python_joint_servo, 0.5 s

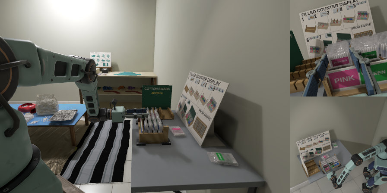R joints -36 91 10 56 -101 96 -36, 653 178 78, 67 -74 3, -74 -67 3, 59. Torso joints 405. Base. Camera 43 -283 400, 76 58 -28, 61 -79 3
arm.servo_j([-0.636, 1.588, 0.168, 0.975, -1.767, 1.683, -0.627])
arm.gripper.move(0.059)
torso.move(0.405)
base.move(0.000, 0.000, 0.000)

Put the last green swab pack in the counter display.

arm.servo_j([-0.642, 1.500, 0.202, 1.104, -1.760, 1.730, -0.593])
